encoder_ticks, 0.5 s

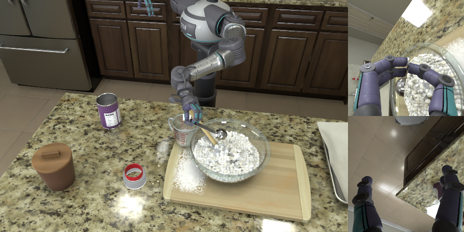R joints 159 19 51 93 -28 -88 -42, 275 -85 328, 0 0 -100, 0 100 0, 83, tips 0 -50 96, 8 49 97, -8 49 97. L joints 104 52 64 62 -144 -76 119, 454 508 211, 29 88 -38, 29 -46 -84, 0, tips 0 6 84, 8 -3 85, -8 -3 85. Torso joints 406. Camera 882 1056 843, -41 -64 -65, -83 56 -3
3859,2265,2628,3104,1729,1044,1575,83,0,-50,96,8,49,97,-8,49,97,3237,2641,2774,2755,405,1182,3400,0,0,6,84,8,-3,85,-8,-3,85,406

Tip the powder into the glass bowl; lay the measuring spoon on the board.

3858,2265,2628,3104,1729,1044,1575,83,0,-50,96,8,49,97,-8,49,97,3237,2641,2774,2755,405,1182,3400,0,0,-9,72,8,10,73,-8,10,74,406
